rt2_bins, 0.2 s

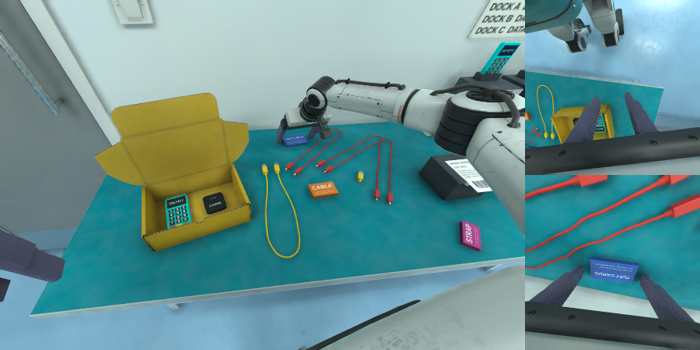R 709 -359 18, 49 -6 -87, 11 99 0, 114. L 316 197 232, 5 -14 -99, 0 99 -14, 50. Base. Head -20 46. Camera 146 -27 485, 65 -24 -72, -34 -94 0

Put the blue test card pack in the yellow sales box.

0 128 128 128 129 128 128 98 128 128 128 128 128 128 156 128 128 128 128 128
